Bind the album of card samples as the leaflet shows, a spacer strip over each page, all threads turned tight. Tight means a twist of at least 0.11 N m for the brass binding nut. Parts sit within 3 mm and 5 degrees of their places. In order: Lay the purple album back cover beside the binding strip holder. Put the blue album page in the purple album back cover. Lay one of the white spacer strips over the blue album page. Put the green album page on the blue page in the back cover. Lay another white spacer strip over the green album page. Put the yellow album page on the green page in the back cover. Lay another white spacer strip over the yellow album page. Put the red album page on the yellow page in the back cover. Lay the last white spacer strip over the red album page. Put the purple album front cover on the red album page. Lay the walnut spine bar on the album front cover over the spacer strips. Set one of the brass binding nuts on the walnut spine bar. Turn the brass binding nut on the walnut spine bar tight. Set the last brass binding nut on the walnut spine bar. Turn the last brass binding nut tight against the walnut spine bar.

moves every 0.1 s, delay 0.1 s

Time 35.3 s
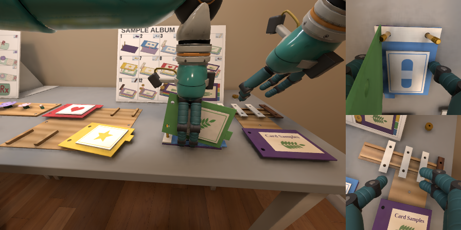C529 R552524322504580560595479521050t500466646i512533647m488533647e620462269 L510543307501600500514500599073t500549645i512459646m488459646e437485287 E497530

Li500504500m500506500
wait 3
L500501501m500504500
Lt500499500i500501500m500501500
Lt500501500i500499500m500499500
L500500501t500503500i500497500m500498500
L500499501t500504500i500496500m500496500
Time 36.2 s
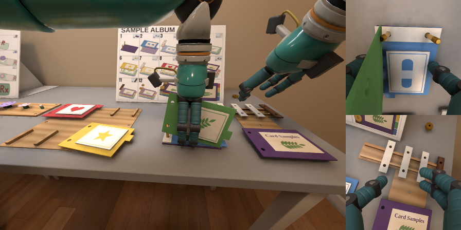C529 R552524322504580560595479521050t500466646i512533647m488533647e620462269 L510543308501600500514500599071t500547645i512460646m488458647e437485287 E497530

L500497502t500507500i500492500m500493500
L500497502t500516500i500483500m500484500
L501497501t500513500i500484500
L501498500t500506500i500489500
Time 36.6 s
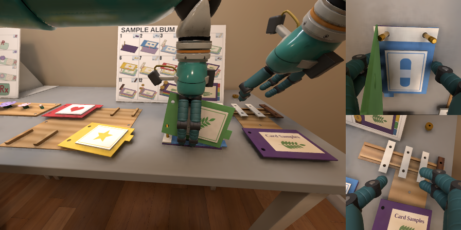C529 R552524322504580560595479521050t500466646i512533647m488533647e620462269 L510542308501600500514500599094t500558646i512448647m488447647e437485287 E497530

L500498500
R500500500 Lt500498500
hold
hold
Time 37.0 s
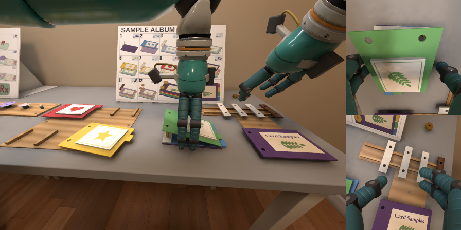C529 R552524322504580560595479521050t500466646i512533647m488533647e620462269 L510541308501600500514500599102t500560645i512441647m488441647e437484287 E497530

hold
L500500499500499503500t500503500i500497500m500497500
L501499498501497507500
L501496497502496511500
L501494497502496514500
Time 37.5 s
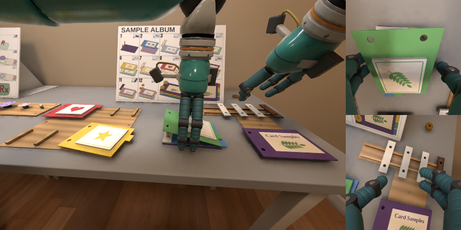C529 R552524322504580560595479521050t500466646i512533647m488533647e621462269 L510541308494600501511500599107t500562645i512439647m488439647e442482288 E497530

L502494497502495515500
L502494498503495513500e527485500
L501496499502497510500e520484500
L501497500501498506500e514488500
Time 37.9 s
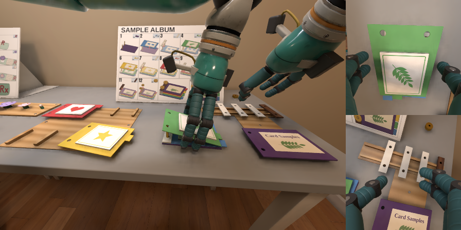C529 R552523322504580560595479521050t500466646i512533647m488533647e620462269 L510538307474597503504498600107t500563645i512439647m488439647e453476288 E497530

L500499500501499503500
hold
hold
hold
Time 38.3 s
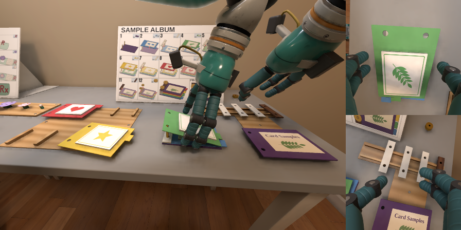C529 R552524322504580560595479521050t500466646i512533647m488533647e620462269 L510538307470595504503497600107t500563645i512439647m488439647e455475288 E497530

Lt500489500i500508500m500507500
Lt500486500i500511500m500511500
Li500511500m500511500
Li500511500m500511500
Lt500506500i500501500m500499500
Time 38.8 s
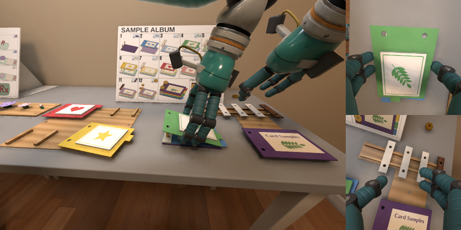C529 R552524322504580560595479521050t500466646i512533647m488533647e620462269 L510538307470595504503497600087t500552645i512448647m488448647e455475288 E497530

Lt500502501i500501500m500501500
Lm500499500
Lt500495500i500505500m500505500
hold
Li500505500m500505500
Lt500495500i500505500
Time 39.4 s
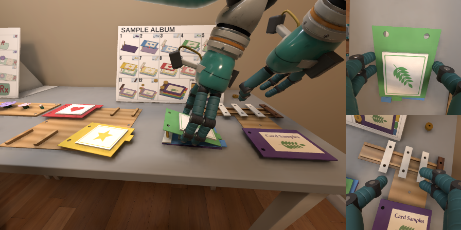C529 R552524322504580560595479521050t500466646i512533647m488533647e620462269 L510538307470595504503497600087t500554646i512450647m488450647e455475288 E497530

hold
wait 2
L500497500499501498500
L500494499499502495500
L500493500498502491500
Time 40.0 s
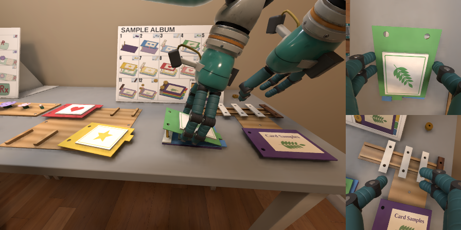C529 R552524322504580560595479521050t500466646i512533647m488533647e620462269 L510537307473596503504498600087t500554646i512451647m488450647e452475288 E497530

L499493501498503489500
L499494503498504487500
L498495503498505486500
L498496503498504488500
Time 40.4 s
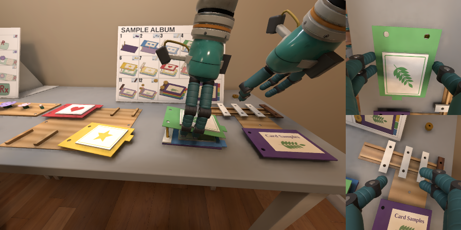C529 R552524322504580560595479521050t500466646i512533647m488533647e620462269 L510534307490599502509499600087t500554646i512451647m488450647e445475289 E497530

L499499503498503491500
L500500502499502494500
L500500501500501497500
hold
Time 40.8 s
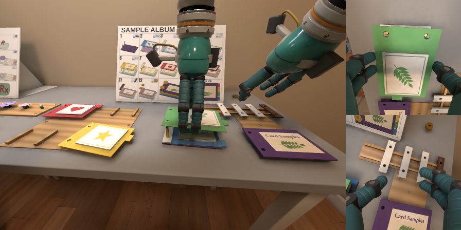C529 R552524322504580560595479521050t500466646i512533647m488533647e621462269 L510533308502600500513500599087t500554646i512451647m488450647e437478288 E497530

hold
L499502500
L499503499
L500504499
L500505500
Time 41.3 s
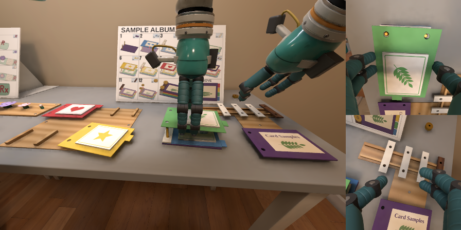C529 R552524322504580560595479521050t500466646i512533647m488533647e620462269 L510534308502600500513500599087t500554646i512451647m488450647e436478288 E497530

hold
hold
hold
L500503500
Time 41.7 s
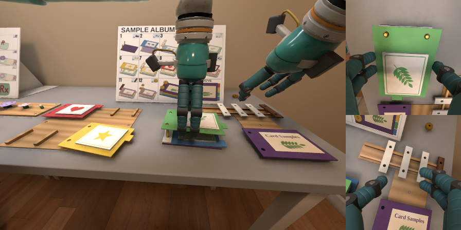C529 R552524322504580560595479521050t500466646i512533647m488533647e620462269 L510535308502600500513500599087t500554646i512451647m488450647e436479288 E497530

L500507500
L500511500
L500513500
L500515500
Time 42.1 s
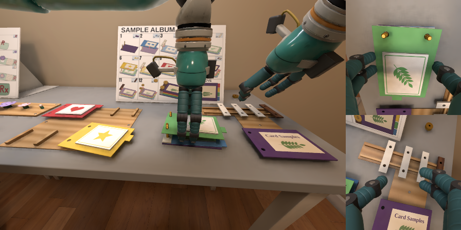C529 R552524322504580560595479521050t500466646i512533647m488533647e620462269 L510540308502600500513500599087t500554646i512451647m488450647e436481288 E497530

L500514500
L500509500
hold
hold
